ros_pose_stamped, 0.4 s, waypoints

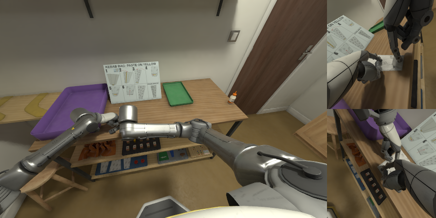R 523 90 38, -20 -9 -98, 90 38 -22, 0, tips 27 85 102, 31 119 131, 6 44 71, -11 41 63. L 635 180 6, 4 -5 -100, -63 78 -6, 0, tips 27 -84 102, 31 -118 131, 5 -43 69, -10 -41 64. Base. Head -14 44. Camera 134 -18 603, 70 -17 -70, -24 -97 0
right_pose: {position: {x: 0.5235, y: 0.0904, z: 0.0384}, orientation: {x: -0.549, y: -0.829, z: 0.092, w: 0.061}}
right_gripper: {position: 0.0000}
right_thumb: {thumb_x: 0.0272, thumb_y: 0.0855, thumb_z: 0.1020}
right_index: {index_x: 0.0312, index_y: 0.1186, index_z: 0.1315}
right_middle: {middle_x: 0.0055, middle_y: 0.0438, middle_z: 0.0706}
right_ring: {ring_x: -0.0108, ring_y: 0.0406, ring_z: 0.0634}
left_pose: {position: {x: 0.6347, y: 0.1797, z: 0.0057}, orientation: {x: -0.332, y: 0.943, z: -0.031, w: 0.009}}
left_gripper: {position: 0.0000}
left_thumb: {thumb_x: 0.0271, thumb_y: -0.0844, thumb_z: 0.1019}
left_index: {index_x: 0.0315, index_y: -0.1184, index_z: 0.1313}
left_middle: {middle_x: 0.0055, middle_y: -0.0432, middle_z: 0.0692}
left_ring: {ring_x: -0.0103, ring_y: -0.0408, ring_z: 0.0636}
base: {forward: 0.0000, left: 0.0000, turn_left: 0.000}
head: {pan: -0.239, tilt: 0.770}

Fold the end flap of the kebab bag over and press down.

right_pose: {position: {x: 0.5248, y: 0.0950, z: 0.0148}, orientation: {x: -0.551, y: -0.833, z: 0.038, w: 0.024}}
right_thumb: {thumb_x: 0.0272, thumb_y: 0.0853, thumb_z: 0.1021}
right_index: {index_x: 0.0311, index_y: 0.1186, index_z: 0.1315}
right_middle: {middle_x: 0.0063, middle_y: 0.0434, middle_z: 0.0699}
right_ring: {ring_x: -0.0108, ring_y: 0.0406, ring_z: 0.0633}
left_pose: {position: {x: 0.6335, y: 0.1807, z: -0.0006}, orientation: {x: -0.332, y: 0.943, z: -0.017, w: 0.005}}
left_thumb: {thumb_x: 0.0270, thumb_y: -0.0846, thumb_z: 0.1026}
left_index: {index_x: 0.0301, index_y: -0.1111, index_z: 0.1337}
left_middle: {middle_x: 0.0057, middle_y: -0.0434, middle_z: 0.0687}
left_ring: {ring_x: -0.0104, ring_y: -0.0404, ring_z: 0.0639}
